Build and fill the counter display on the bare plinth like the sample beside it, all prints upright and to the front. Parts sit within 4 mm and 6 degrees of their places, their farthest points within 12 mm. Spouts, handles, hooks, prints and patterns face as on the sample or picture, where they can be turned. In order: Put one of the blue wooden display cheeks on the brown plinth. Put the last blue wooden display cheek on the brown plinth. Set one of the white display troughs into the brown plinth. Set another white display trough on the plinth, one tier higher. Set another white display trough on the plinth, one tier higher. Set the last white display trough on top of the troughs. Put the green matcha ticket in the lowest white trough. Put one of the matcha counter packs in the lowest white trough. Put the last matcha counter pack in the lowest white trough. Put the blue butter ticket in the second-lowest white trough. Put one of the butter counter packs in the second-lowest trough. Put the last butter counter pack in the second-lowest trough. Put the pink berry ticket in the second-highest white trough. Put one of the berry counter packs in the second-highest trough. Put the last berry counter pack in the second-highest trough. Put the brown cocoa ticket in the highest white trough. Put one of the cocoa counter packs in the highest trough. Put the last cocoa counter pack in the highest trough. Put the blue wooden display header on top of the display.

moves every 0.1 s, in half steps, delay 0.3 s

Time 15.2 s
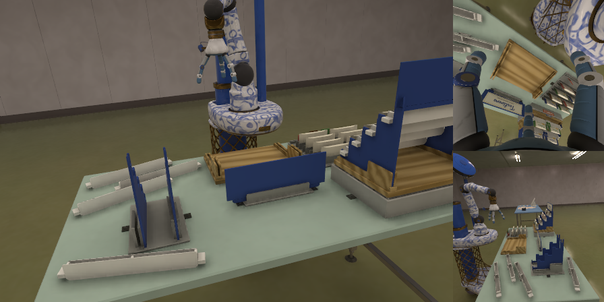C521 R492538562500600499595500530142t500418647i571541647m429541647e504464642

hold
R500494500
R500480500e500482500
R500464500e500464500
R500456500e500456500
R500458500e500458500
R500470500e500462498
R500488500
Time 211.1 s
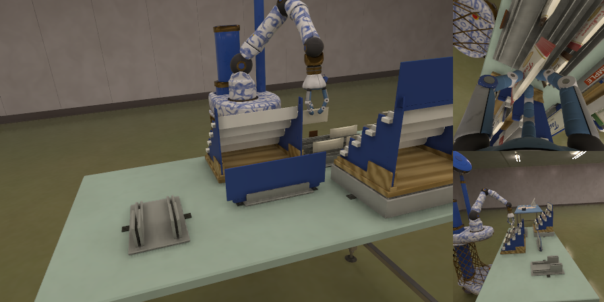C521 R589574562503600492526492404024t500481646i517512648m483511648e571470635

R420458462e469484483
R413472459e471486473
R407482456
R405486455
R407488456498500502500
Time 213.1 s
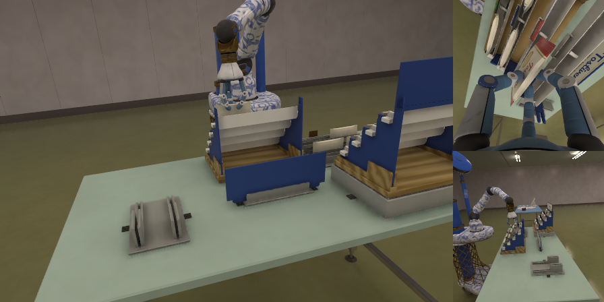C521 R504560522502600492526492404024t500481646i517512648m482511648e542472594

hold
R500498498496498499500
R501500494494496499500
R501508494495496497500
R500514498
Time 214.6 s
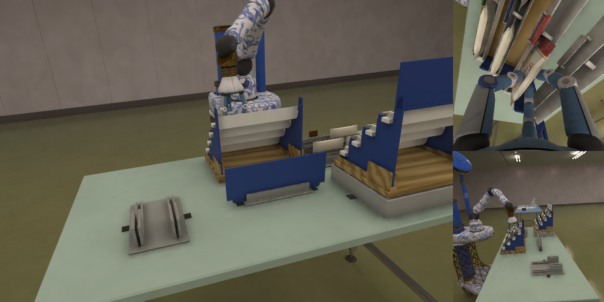C521 R505570521504599487528487405024t500481646i517512648m482511648e542474591

Rt500497499
Rt500497499
Rt500495500i503502500m497502500
Rt500494501i502500500m498501500
Ri502500499m498500499
Rt500497501
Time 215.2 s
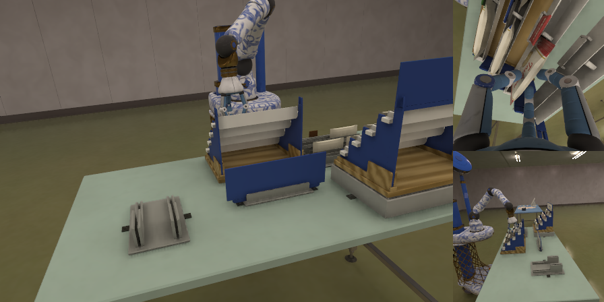C521 R505570521504599487528487405031t500478645i520514648m480513648e542474591

hold
Rm499500500
hold
Ri501499500
hold
R500496500t500498501i503501500m497502500
R500484500
R504468501t500499500
R520454504
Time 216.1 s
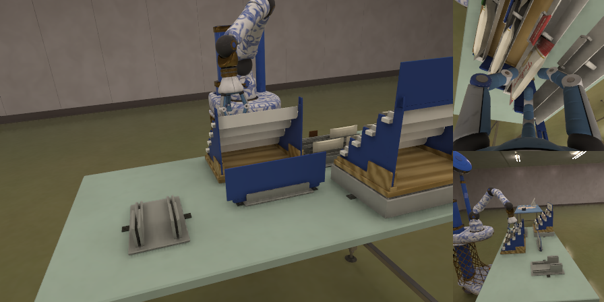C521 R505570521504599487528487405038t500472646i523513647m477513647e542474591

R543448509e521482533
R573460514502500500500
R596476519
R606484521502500500500
R606482519e540494543
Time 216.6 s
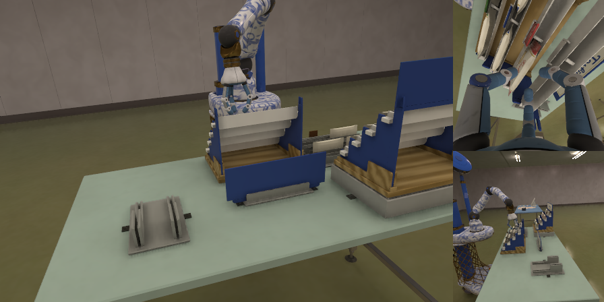C521 R511559522504599487528486405043t500471646i525515647m475515647e546469599

R606484519502500500500
R608484519
R606484521502500498500
R604484520e534506530
R606484519502502500500
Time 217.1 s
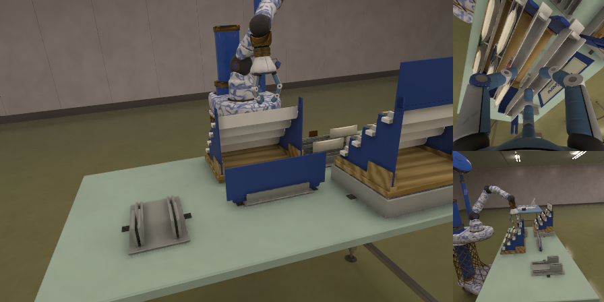C521 R541554527503599488528488405043t500471646i525515647m475515647e556467612

R608484519
R604484518
R606482519502500498500
R606484519e536522512
R606484519e537526510
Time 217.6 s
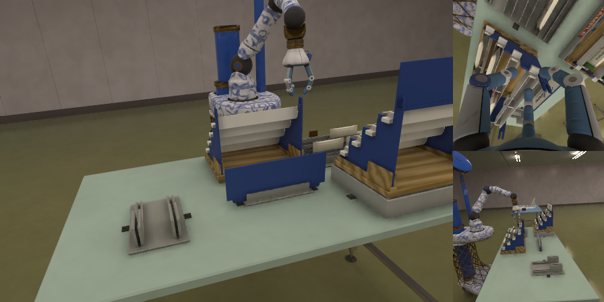C521 R570550533503599490527489404043t500471646i525515647m475515647e565469619

R604484518e534526505
R604484518502500500500e533528499
R606484519e532532493
R606486519e531538488
R604494518500500498500e532542484
